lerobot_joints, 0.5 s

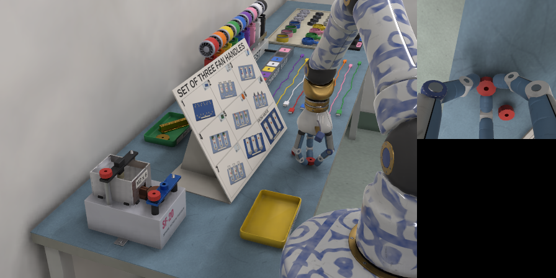R joints 53 56 3 85 -4 39 -50, 387 -417 23, -1 0 -100, 100 2 -1, 21, tips 0 -18 147, 16 9 146, -17 9 146. Torso joints 589. Base. Camera -33 666 714, 50 -72 -49, -82 -57 0
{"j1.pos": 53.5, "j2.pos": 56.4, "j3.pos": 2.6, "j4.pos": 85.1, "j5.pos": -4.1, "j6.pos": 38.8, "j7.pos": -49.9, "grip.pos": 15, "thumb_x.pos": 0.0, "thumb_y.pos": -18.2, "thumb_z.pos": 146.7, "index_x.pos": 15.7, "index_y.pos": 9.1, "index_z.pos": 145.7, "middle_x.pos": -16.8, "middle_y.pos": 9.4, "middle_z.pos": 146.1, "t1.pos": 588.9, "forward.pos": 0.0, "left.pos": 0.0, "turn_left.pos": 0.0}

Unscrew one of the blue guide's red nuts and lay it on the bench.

{"j1.pos": 53.4, "j2.pos": 57.0, "j3.pos": 2.5, "j4.pos": 84.9, "j5.pos": -4.0, "j6.pos": 38.3, "j7.pos": -49.4, "grip.pos": 17, "thumb_x.pos": 0.0, "thumb_y.pos": -20.7, "thumb_z.pos": 147.0, "index_x.pos": 17.2, "index_y.pos": 10.4, "index_z.pos": 146.1, "middle_x.pos": -19.0, "middle_y.pos": 10.9, "middle_z.pos": 146.5, "t1.pos": 588.8, "forward.pos": 0.1, "left.pos": 0.1, "turn_left.pos": 0.0}
